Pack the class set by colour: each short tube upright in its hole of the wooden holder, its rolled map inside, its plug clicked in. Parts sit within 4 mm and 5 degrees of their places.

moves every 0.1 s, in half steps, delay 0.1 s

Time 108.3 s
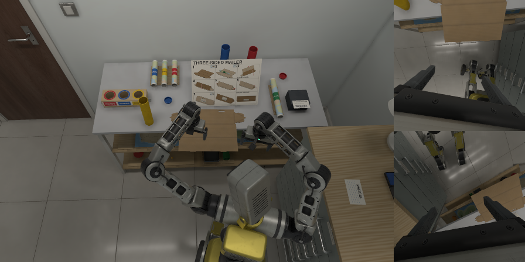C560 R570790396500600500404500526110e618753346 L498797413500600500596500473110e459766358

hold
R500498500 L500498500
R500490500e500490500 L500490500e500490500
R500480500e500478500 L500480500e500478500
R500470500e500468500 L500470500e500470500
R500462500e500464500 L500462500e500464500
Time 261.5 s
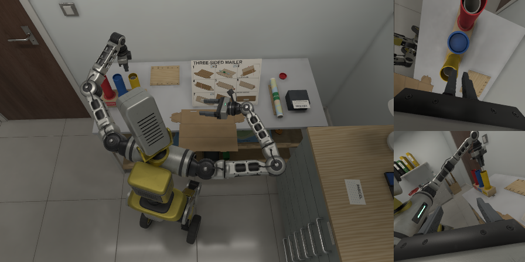C560 R512782443405521523527524593080e588784364 L408805527500600500489500599013e377775467

B500500443
B500500438
B501500433
B501500429
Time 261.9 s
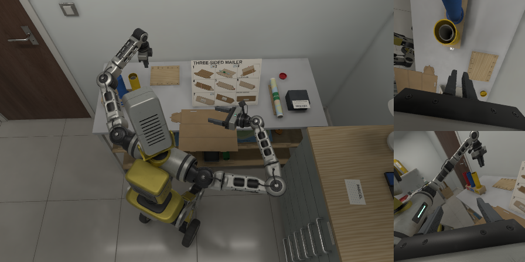C560 R524782432411521540545523586080e584784340 L438805534499600500508500600013e396775481

L502500501 B500500425
B500500422
R500500497 B500500421
B500500420
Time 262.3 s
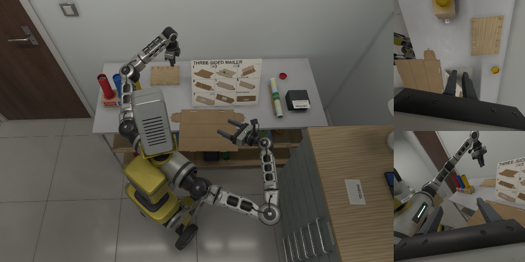C560 R536782414423521561564524573080e573784310 L478805534499600500531500595013e424775493

B500500419
B500500419
B501500421
B501500423
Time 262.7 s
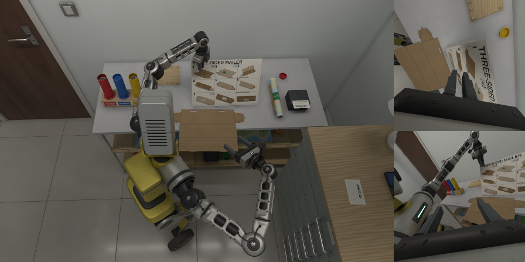C560 R544782393441521578580523555080e554785284 L517805524499600500554500584013e455775498

B500500426
B500500429
B500500433
B500500438
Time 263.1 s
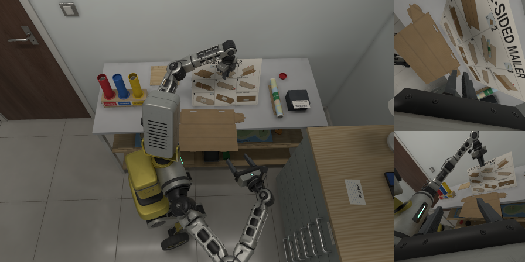C560 R547782374459521589590524536080e532785265 L549805508499600500571500570013e483775495

B500500443
B500500449
R500500503 L499500502 B500500456
B500500463
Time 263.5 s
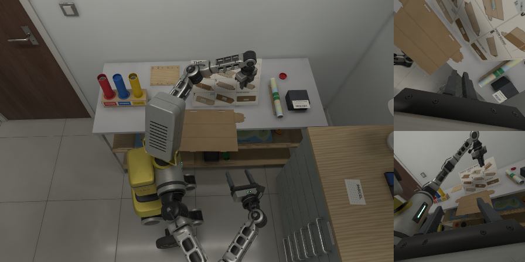C560 R546782360474521594595524521080e513784254 L570805491500600501582500558013e502775490

B500500470
B500500478
L499500502 B501500485
L498500503 B501500493
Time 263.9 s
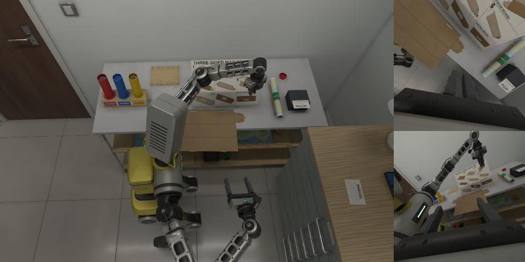C560 R545782353481521596596523514080e505784251 L578805483500600501586500552013e511775486

B503500498
B509500500
R502500501 B518500500
B528500499
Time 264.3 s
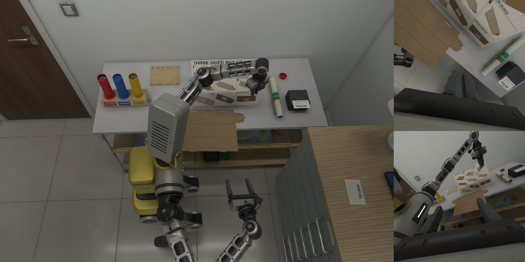C560 R548782354482521596596523513080e508784251 L582805483500600501586500551013e515775487

B536500498
B543500497
B550500497
B555500497
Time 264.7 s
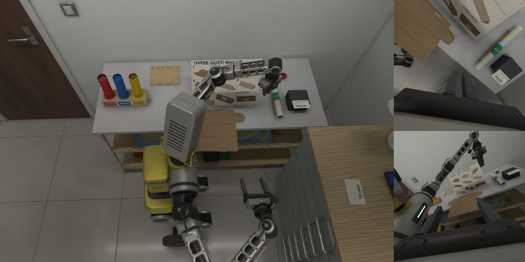C560 R567782355482521596596523513080e526784252 L602805484500600500586500551013e534775488

B560500497
B564500497
B566500497
B567500497
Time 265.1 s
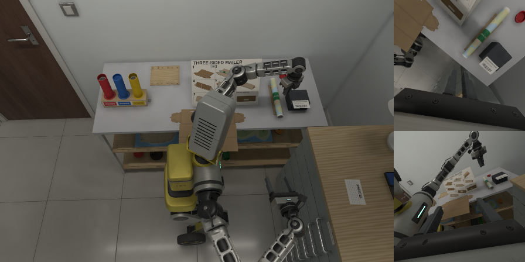C560 R595782356483521596596524512080e553784254 L631805485500600500587500550013e563775490

B568499497
B567499497
B565500497
B561500497
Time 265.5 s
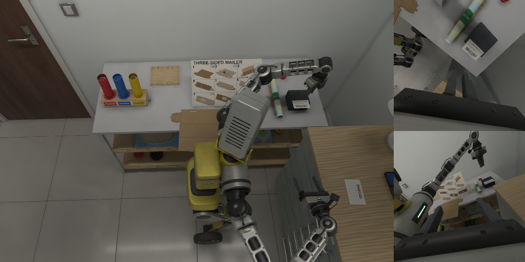C560 R625782357484521597597524511080e582784256 L662805486500600501587500549013e594775491

B557500497
B552500497
B546500498
B539500498
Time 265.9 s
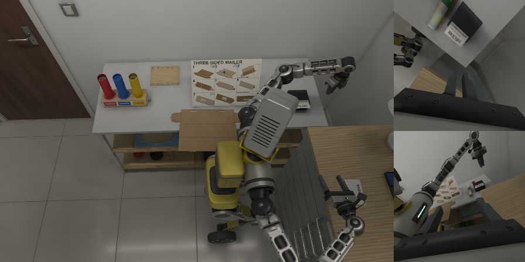C560 R648782358485521597597524510080e604784257 L687806486500600500588500548013e619775492

B532500498
B524500499
B515500500
hold
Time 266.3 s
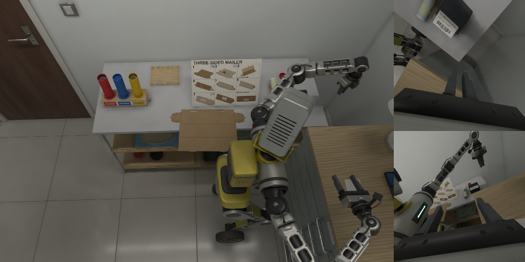C560 R660782358485521597597524510080e615784257 L698806486500600500588500548013e631775493

hold
hold
hold
hold
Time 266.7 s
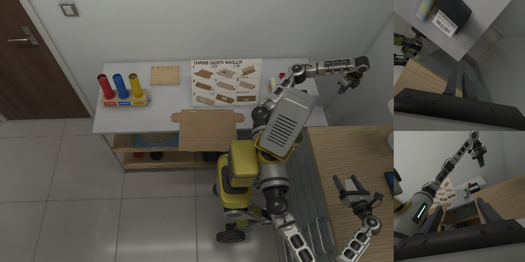C560 R659782358485521597597524510080e615784257 L698805486500600500588500548013e630775493

hold
L493506510
L487514522502502501500
L476526544503504502500
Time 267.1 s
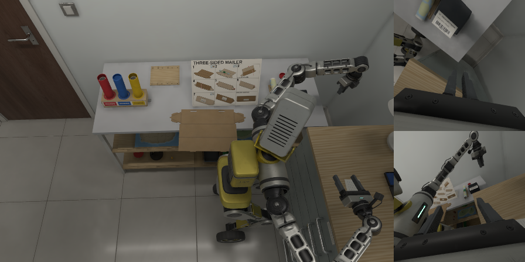C560 R659782358485521597597524510080e615784257 L696807489500600501588500547013e629776494

L465536563506506502500
L457544575506506502500
L452548581508506503500
L452550584508506503500
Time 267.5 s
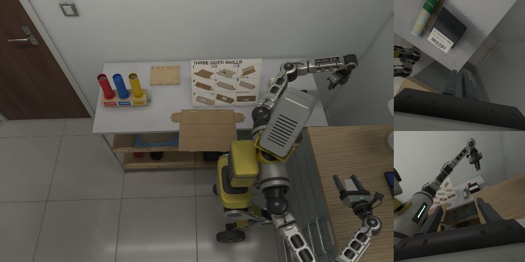C560 R659782358485521597597524510080e615784257 L687816505498600506590499543013e619781502

L452550584508508503500
L451550583508508503500
L450548584505506503500
L452548584506506502500e458512517
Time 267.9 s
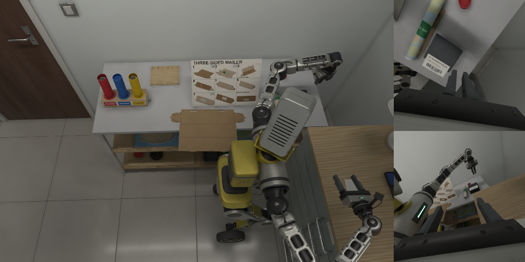C560 R659782358485521597597524510080e615784257 L676827523496599511592499538013e608787508

L452548584508508503500e456508513
L452548584508508503500
L452550584508506503500
L451550586508506503500
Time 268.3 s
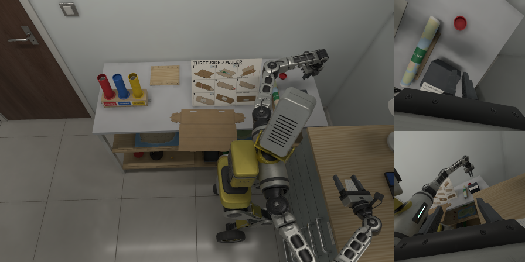C560 R659782358485521597597524510080e615784257 L666838542495598517594499533013e600789510

L451548583508506503500
L452548581508506503500
L455550581506508502500
L459552574506506502500
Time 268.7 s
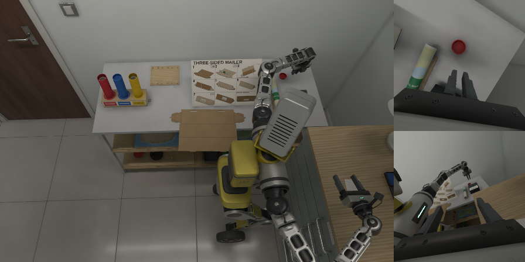C560 R659782358485521597597524510080e615784257 L655849561494597522596500528013e597792511

L466550562506504502500
L479540537504504501500
L492530514
L499516502
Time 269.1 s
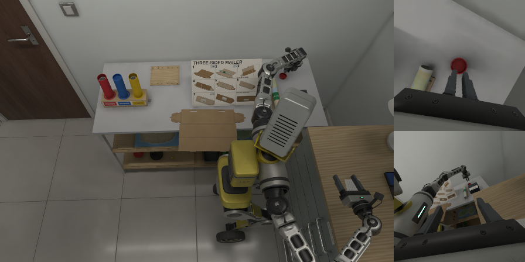C560 R659782358485521597597524510080e615784257 L650859570493597525597500525013e598794511

hold
hold
hold
L498508503
L496518509
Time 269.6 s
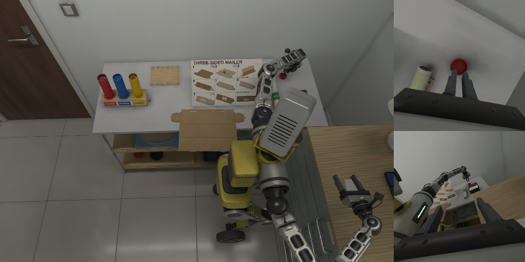C560 R659782358485521597597524510080e615784257 L650859570494597525597500525013e598795511

L496532512
L496544512
L497544508
L498536506
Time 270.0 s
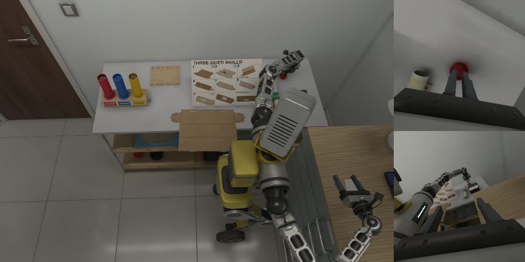C560 R659782358485521597597524510080e615784257 L649867572493597525597500525013e602798510

L500526503
L500518500
L501510491497500498500
L504504483492500497500
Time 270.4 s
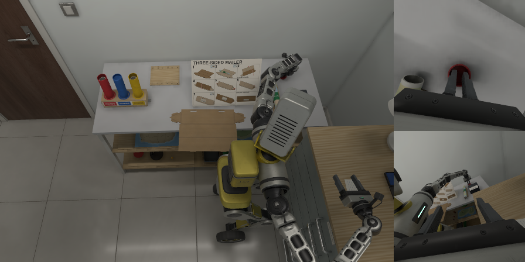C560 R659782358485521597597524510080e615784257 L649873572494597525597500525013e604800509

L508502469485500497500
L513502455479500495500
L513502450475500494500
L511502454475500494500
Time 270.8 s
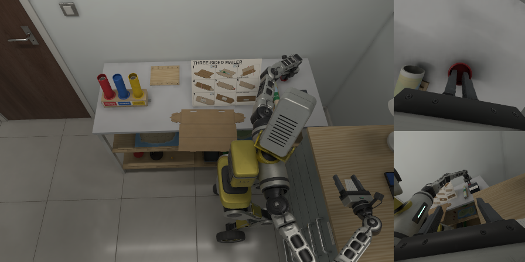C560 R659782358485521597597524510080e615784257 L651873565497599512597500525013e603799509

L508502464483500496500
L505500479490500497500
L499502494
L499506504498500499497e511498498
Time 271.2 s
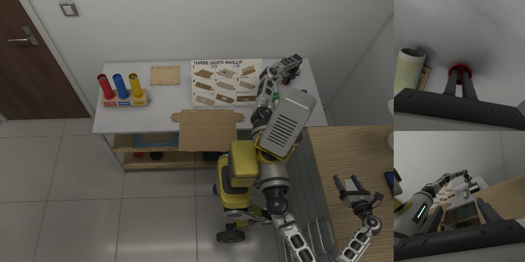C560 R659782358485521597597524510080e615784257 L652874558500600500597500525013e602800509

L498506506
L500504503500500500512
hold
hold
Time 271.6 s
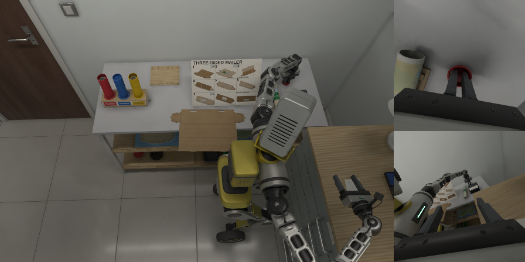C560 R659782358485521597597524510080e615784257 L652874559500600500597500525020e604800509

hold
hold
hold
L500490500
L503474500
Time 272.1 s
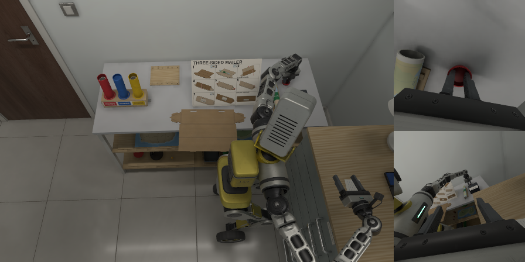C560 R659782358485521597597524510080e615784257 L652874559500600500597500525020e604799509

L518452496
L538438488501500498500
L558432480502500497500
L572430475503500495500
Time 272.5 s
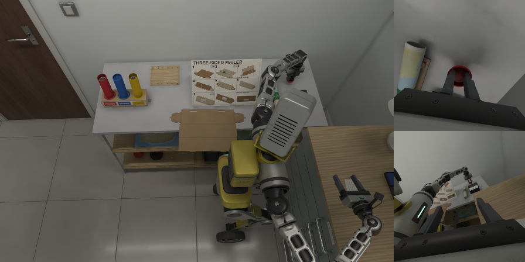C560 R659782358485521597597524510080e615784257 L660861556501600501597498525020e606795509

L577430471502500494500
L576432469502500494500
L572432461503502495500
L567430454503502495500
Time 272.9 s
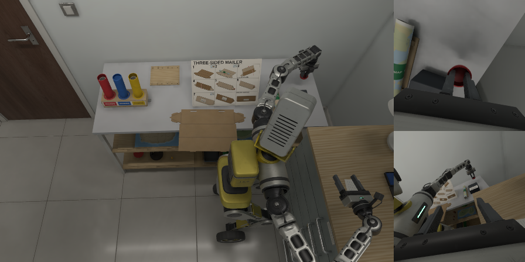C560 R659782358485521597597524510080e615784257 L677845549506600503597494525020e615791505

L559428449502500494500e524466487
L553428442502500494500
L546430435503500495500
L540432430503500495500
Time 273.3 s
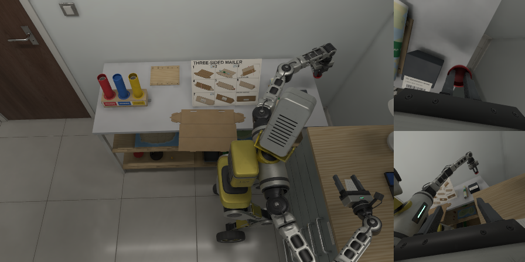C560 R659782358485521597597524510080e615784257 L689829536510599505596489525020e619784503

L532432427502500494500
L526434423501502496500
L518436420501502496500
L513436416502500494500
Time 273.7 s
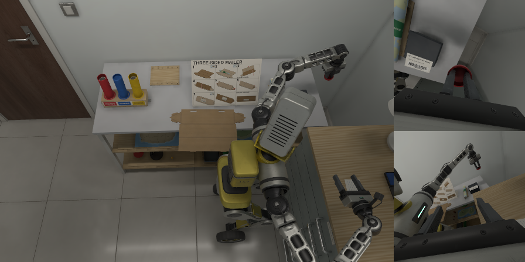C560 R659782358485521597597524510080e615784257 L695814519514599507596485523020e619779502

L508438413e500472493
L505442413502500497500
L505446420502502497500
L503452431501502496500
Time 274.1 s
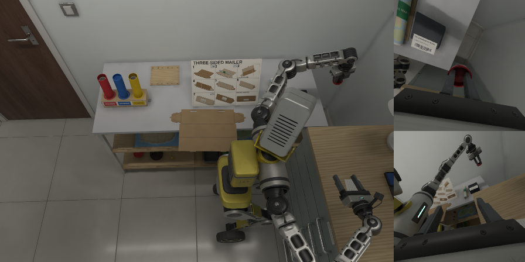C560 R659782358485521597597524510080e615784257 L696801500517598509595481523020e620774500

L502466450
L502480470
L502490487500500500500
L501498496
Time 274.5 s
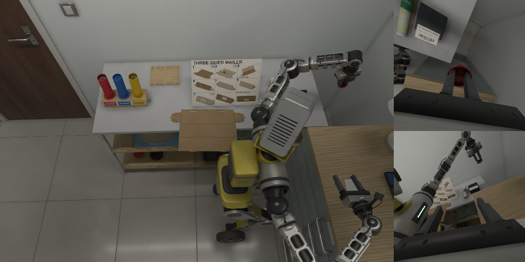C560 R659782358485521597597524510080e615784257 L697796492519598509595480523020e622771498

hold
hold
hold
B497500500
B491500499
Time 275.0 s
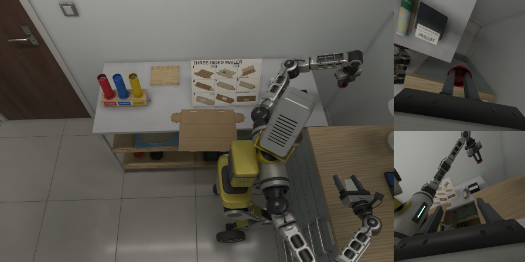C560 R659782358485521597597524510080e615784257 L697796492519598509595480523020e621772498

B482500498
B474500497
B467500497
B460500496
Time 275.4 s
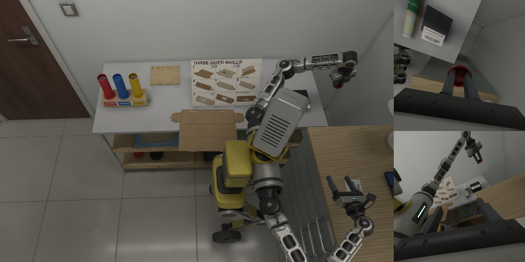C560 R648782357486521597597524509080e603784256 L687796491519598509595480522020e611772497

B453500495
B448500495
B443501494
B439501494
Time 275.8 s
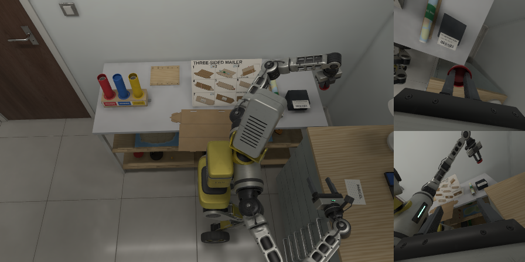C560 R625782355487521597597524508080e578784255 L666796488519598509596480520020e590772496

B436500493
B433500493
B432500493
B431501493
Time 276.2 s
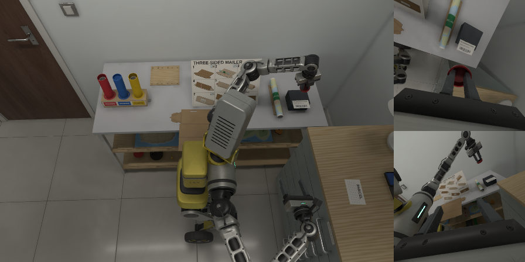C560 R595782352490521597597524505080e546784254 L638796485519598508596480518020e563772494

B432501493
B433500493
B436500494
B439500494
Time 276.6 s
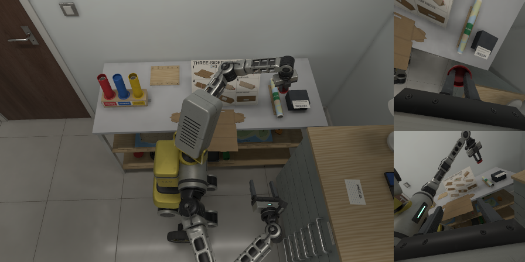C560 R564782351492521597597523503080e513784253 L610796482519598508597480516020e536772493

B444501494
B449501495
B455500495
B461500496
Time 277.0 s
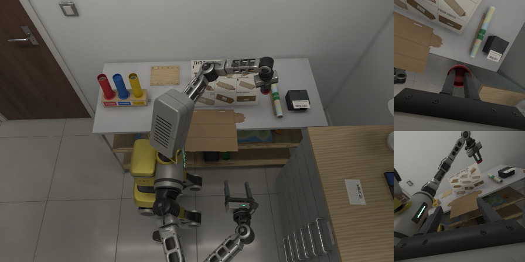C560 R540782350493521598597523502080e488784253 L588796480520598507597480515021e514772492

B468500497
B475500498
B483500498
B491500499
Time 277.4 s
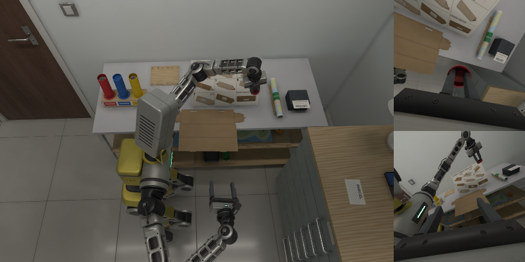C560 R528782350494521598597523501080e475784253 L577796480520598507597479514021e503772492

B497500502
B498500508
B495500516
B491500525
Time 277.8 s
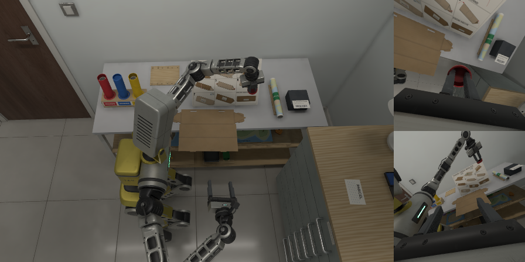C560 R528782352492521597597524503080e477784254 L574796483519598508597480516021e499772494

L498498503 B487500534
R499500502 B485499542
R499500502 B483499549
L498500499 B480499555
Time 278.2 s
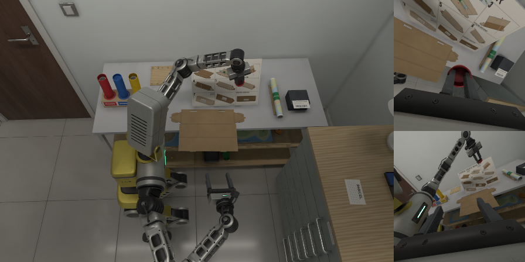C560 R524782362479521596596524516080e486784259 L553796498518598510594480528021e478772500

B478499561
L497500500 B476499566
R500500500 L499500502 B475498571
B474498575
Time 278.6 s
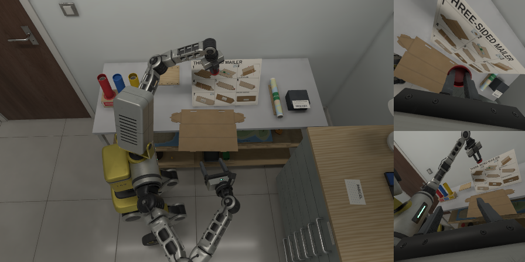C560 R516782378460521589591524535080e499784269 L516796518516598514586480547021e442772503

R500500500 B473498577
B472498579
B472498580
B472498579
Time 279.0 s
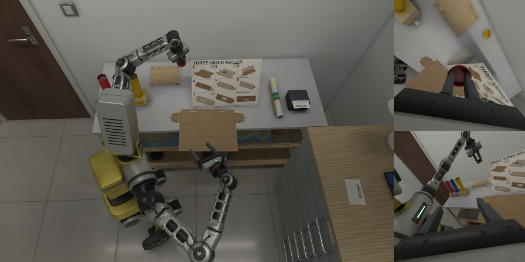C560 R502782395440521577580524556080e513784285 L468796530512598517572480566021e400772498

R500500500 B472498578
B473498576
B474498573
B476498569
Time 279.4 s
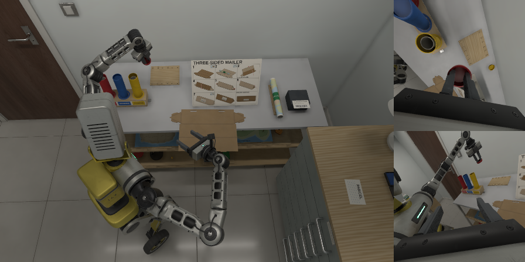C560 R484782407423521561564524573080e521784303 L420796530508598519554480581021e361772483

B478498565
B479499559
L503500500 B481499553
B484500546
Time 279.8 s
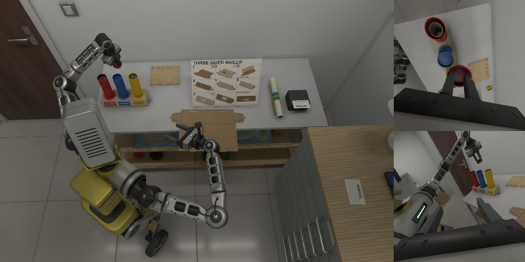C560 R469782413413521545549524584080e525784318 L384796522504598520538480590021e334772465

R503500500 B487500539
B489500530
L502500501 B492499522
R501500498 B495500514
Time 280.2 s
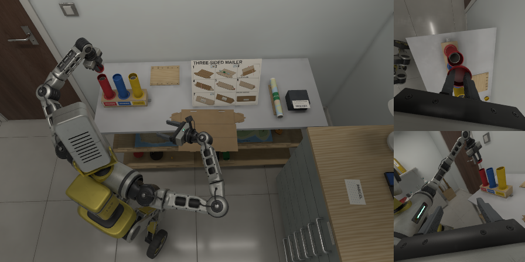C560 R461782415409521537541523588080e526784326 L365796516502598521529480593021e322772454

L504500501
hold
hold
L500500500
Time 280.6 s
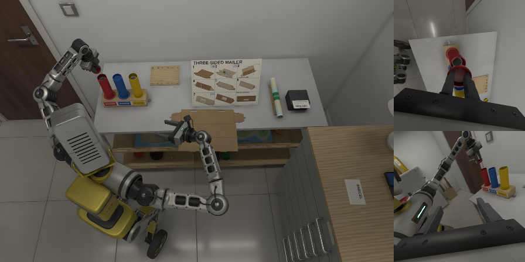C560 R460782416409521536540524588080e526784327 L364796515502598521528480594021e321772453

hold
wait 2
L501512506
L502526511
L503546517
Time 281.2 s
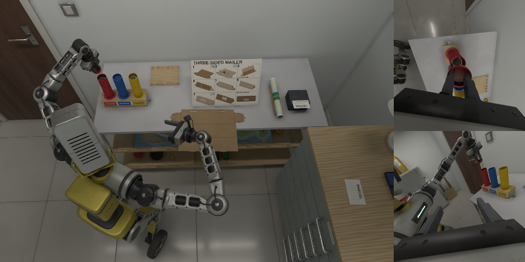C560 R460782415409521536540524589080e526784327 L364797516502598521528480594021e321773454

L503558520
L502550514500502500500
L501536506
L500528500
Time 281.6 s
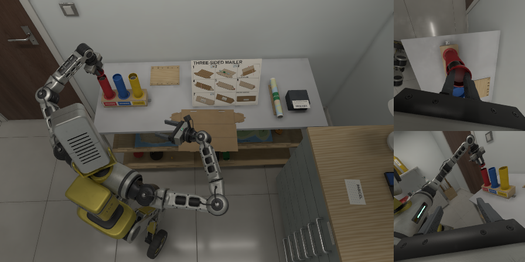C560 R460782416409521536540524588080e526784327 L364808519502598521529480594021e320777454

L498526499
L500518497
L500512497
L501506496
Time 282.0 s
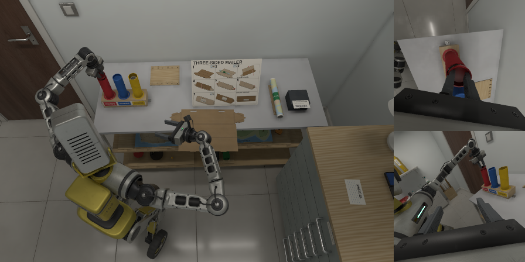C560 R460782416409521536540524588080e526784327 L364813519502598521529480594021e319779454

L500504493
L500502490
L499502492
L500504497497500500500
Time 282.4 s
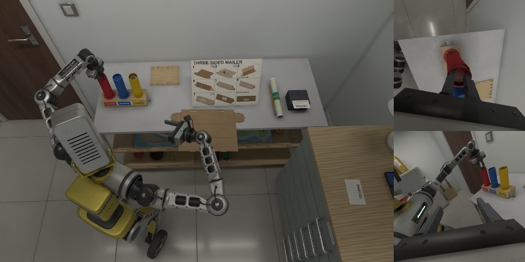C560 R460782415409521536540524589080e526784327 L364814517502598521529480593021e317780453

L500506500492500501500
L500506503482500502500
L499506504476500503500
L502508504477500501500
